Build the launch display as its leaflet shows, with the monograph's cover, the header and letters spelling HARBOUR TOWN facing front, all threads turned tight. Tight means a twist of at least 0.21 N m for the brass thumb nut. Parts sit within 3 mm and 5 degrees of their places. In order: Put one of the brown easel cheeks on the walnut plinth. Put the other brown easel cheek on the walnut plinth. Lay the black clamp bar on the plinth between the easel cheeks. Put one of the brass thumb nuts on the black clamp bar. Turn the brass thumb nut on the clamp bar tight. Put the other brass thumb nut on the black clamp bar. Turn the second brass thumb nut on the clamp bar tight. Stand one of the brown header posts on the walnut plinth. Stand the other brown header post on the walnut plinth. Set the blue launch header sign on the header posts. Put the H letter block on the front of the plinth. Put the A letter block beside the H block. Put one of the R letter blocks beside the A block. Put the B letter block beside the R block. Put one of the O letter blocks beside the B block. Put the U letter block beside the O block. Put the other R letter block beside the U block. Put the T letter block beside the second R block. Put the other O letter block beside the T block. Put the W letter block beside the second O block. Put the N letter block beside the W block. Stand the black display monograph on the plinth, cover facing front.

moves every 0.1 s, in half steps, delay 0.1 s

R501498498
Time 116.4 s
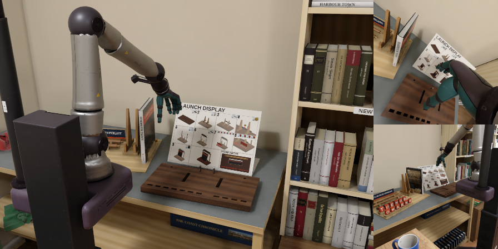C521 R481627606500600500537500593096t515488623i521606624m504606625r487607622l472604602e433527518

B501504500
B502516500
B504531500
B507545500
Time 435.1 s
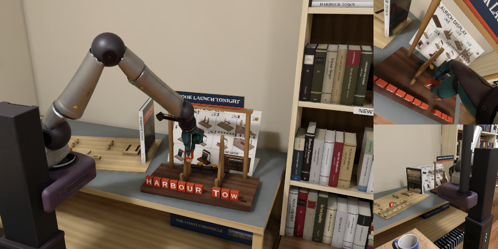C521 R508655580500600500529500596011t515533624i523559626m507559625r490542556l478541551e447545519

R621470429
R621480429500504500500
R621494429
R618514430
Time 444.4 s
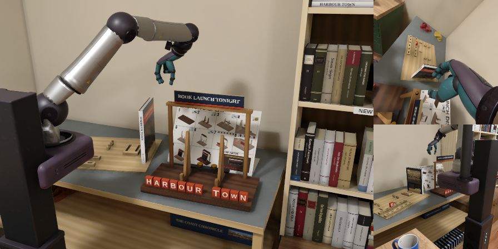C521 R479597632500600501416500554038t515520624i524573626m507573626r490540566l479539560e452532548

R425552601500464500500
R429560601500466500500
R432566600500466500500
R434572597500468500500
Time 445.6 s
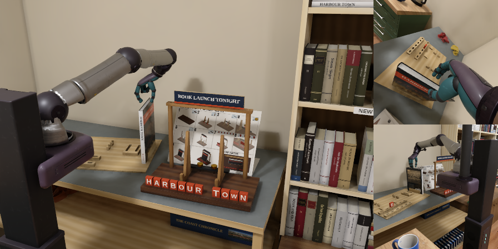C521 R453630671500600500401500513038t515520624i524573626m507573626r490540566l479539560e448566590

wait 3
R500498496
R501498494
hold
hold
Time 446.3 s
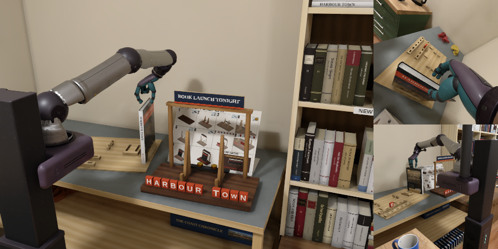C521 R453630670500600500401500513038t515520624i524573626m507573626r490540566l479539560e448566590

hold
R499518497t500505500i500494500m500494500
R501536498
R501546498t500505500i500494500m500494500
R499540497t500504500i500494500m500494500
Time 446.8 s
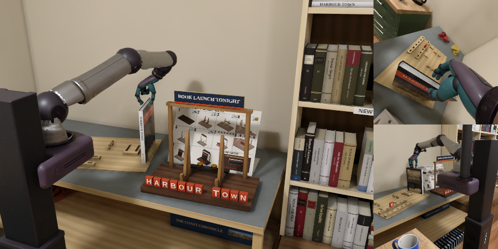C521 R453632670500600500401500513030t515524624i524569626m507569626r490540566l479539560e449567590

R497526496t500504500i500494500m500494500
Rt500504500i500494500m500494500
R499504497t500505500i500493500m500494500
Rt500502500i500493500m500494500
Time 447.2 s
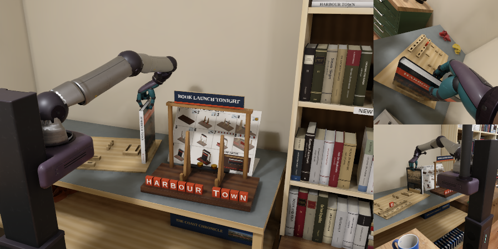C521 R453638670500600500401500513019t515528625i524562626m507562626r490540566l479539560e449569590

Rt501515496i499492497m499493497r500500499l500500499
Rt503531487i497486493m499487492r500500497l500500497
Rt505543478i496481490m498482489l501500497
Rt505541479r500500497
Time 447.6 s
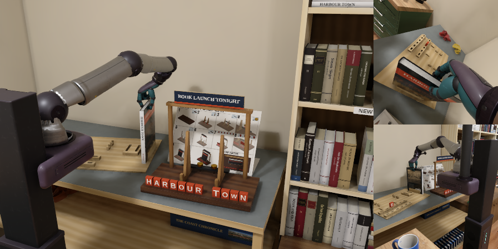C521 R453638670500600500401500513015t515529624i524559626m506559625r490540565l479539559e449569590

Ri496478490m500479489r500500497l501501497
Rt506540479
Rt505540479r500500497
Rm500481490r500500497l500500498
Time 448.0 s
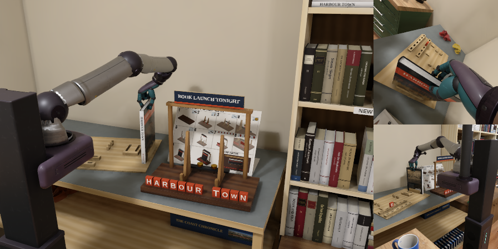C521 R454638671500600500401500513013t518530624i529558625m505559625r490540561l479540555e449570590

Rt501542479l501498500
Rl501498500
Rt504542479
Ri490480491m505481490
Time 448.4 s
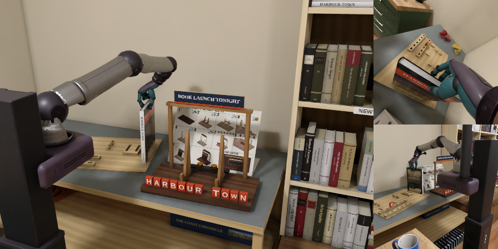C521 R454638670500600500401500513013t516529624i530558625m500558625r491540559l480538554e449569590

R499498497i490479491
Ri490479490
hold
hold
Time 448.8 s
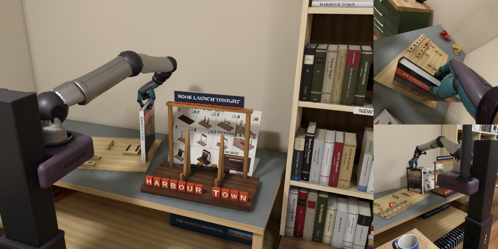C521 R453638670500600500401500513014t516530624i518559625m503559625r491540559l480538554e449569590

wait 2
R499478497
R499456497
R500422496
R498394490500504500500
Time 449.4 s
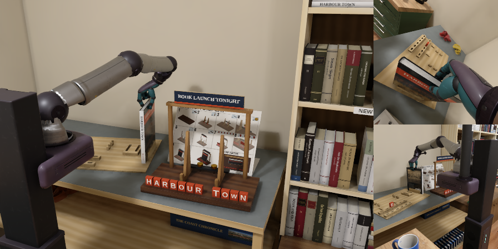C521 R454637670500600500401500512014t516530624i516559625m503559625r491540559l480538554e449569590

R493378472500510500500
R489384453500516500500
R485398430500524500500
R480416413500528500500
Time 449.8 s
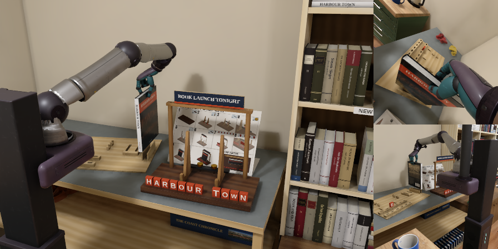C521 R453620667500600500401500517012t519530624i516559625m503557625r491540559l480538554e449557585

R477432400498534499500
R475444395498536499500
R475454390498538499500
R473460390498538499500
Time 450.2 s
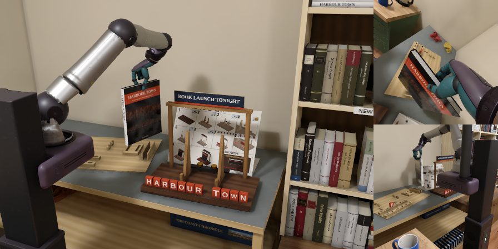C521 R450608652501600499406501534011t523532624i516560625m503555624r491540559l480538554e448536565

R477464387498538499500
R479464386498538499500
R486466387497540501500
R490466387497540501500
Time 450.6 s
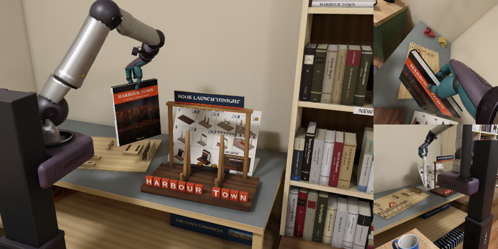C521 R446602634501600499416502554010t523532624i516560625m503555624r491540559l480538554e438521546

R500466389497540501500
R509464389498540499500
R523464391496540498500
R535462395496540498500
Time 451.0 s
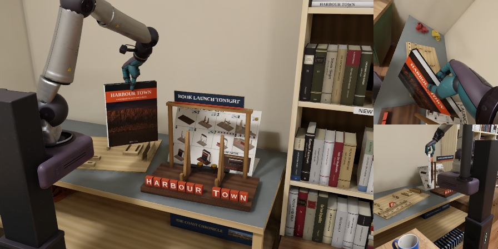C521 R445598615500600498431502573010t523532624i516560625m503555624r491540559l480538554e421511532

R551462403498538499500
R564462409498536499500
R577462419498536499500
R587460431497536501500
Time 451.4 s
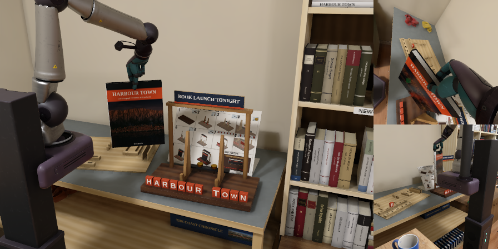C521 R453592598501600497450503586010t523532624i516560625m504555624r491540559l480538554e406507527

R596458444497538501500
R601456455496540498500
R604456468496540498500
R605454480496540498500
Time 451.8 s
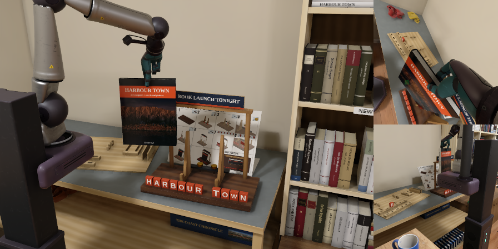C521 R469586588499600496470504595010t523532624i516560625m504555624r491540559l480538554e407507526

R605452493498540499500
R606452500499540497500
R607454507499540497500
R608462512499540497500
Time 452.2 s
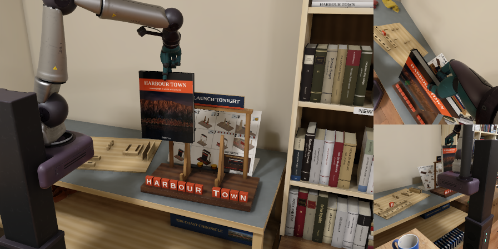C521 R487580586499600495493505600010t523532624i516560625m504555624r491540559l480538554e415509526

R604484514498538499500
R600508515498536499500e569528509
R587542513498532499500
R571566510499528497500
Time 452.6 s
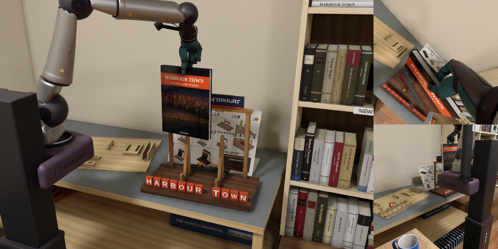C521 R505577589498600494515506599010t523532624i516560625m504555624r491540559l480538554e426512527

R552588507499520497500
R536598504499514497500
R522606504499510497500
R514608502
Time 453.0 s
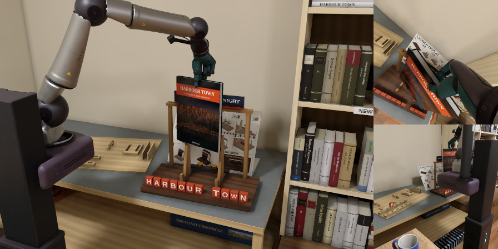C521 R516591590497600494529507596010t523532624i516560625m504555624r491540559l480538554e436517529

R506604501501504498500
R503596499
R500584500500502500500
R498570499
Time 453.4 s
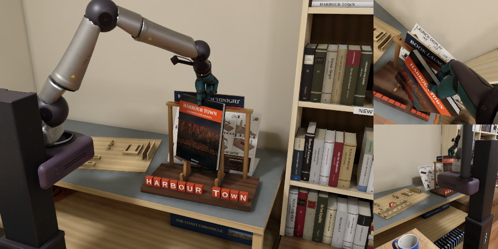C521 R519610591497600493531507595010t523533624i516560625m503555625r491540559l480538554e443521529

R498542499
R496518498501502498500
hold
hold
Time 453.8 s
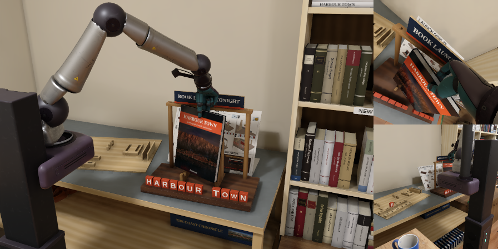C521 R519620591497600493532508595010t523533624i516560625m503556625r491540559l480538554e447525530

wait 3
R497490501
hold
hold
R496492500
hold
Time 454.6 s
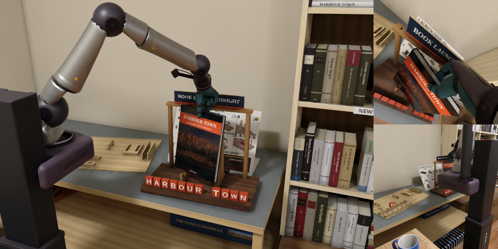C521 R519620591497600493532508594010t523533624i516560625m503556625r491540559l480538554e447524530

hold
hold
R498490499501494498500
R498490499503488499500
R498490499503484499500
